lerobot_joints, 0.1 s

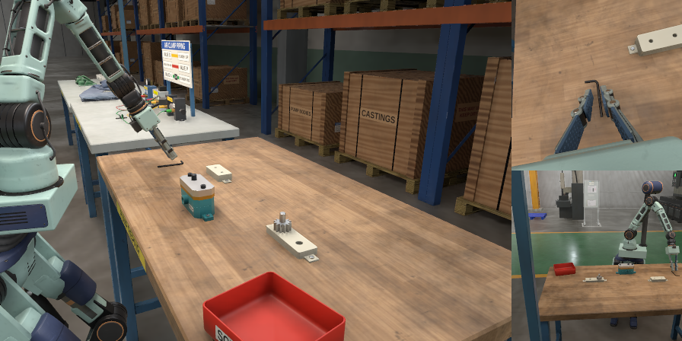R joints -75 23 -18 124 -49 18 87, 365 377 49, 48 15 -86, 31 -95 1, 20. Torso joints 323. Base. Camera 373 -1008 431, 20 93 -31, 98 -21 0
{"j1.pos": -74.9, "j2.pos": 22.8, "j3.pos": -17.9, "j4.pos": 123.8, "j5.pos": -49.3, "j6.pos": 17.6, "j7.pos": 86.8, "grip.pos": 14, "t1.pos": 323.4, "forward.pos": 0.0, "left.pos": 0.0, "turn_left.pos": 0.0}

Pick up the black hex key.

{"j1.pos": -59.0, "j2.pos": 20.2, "j3.pos": -5.0, "j4.pos": 124.1, "j5.pos": -42.5, "j6.pos": 14.9, "j7.pos": 64.4, "grip.pos": 14, "t1.pos": 323.4, "forward.pos": 0.0, "left.pos": -0.1, "turn_left.pos": 0.0}
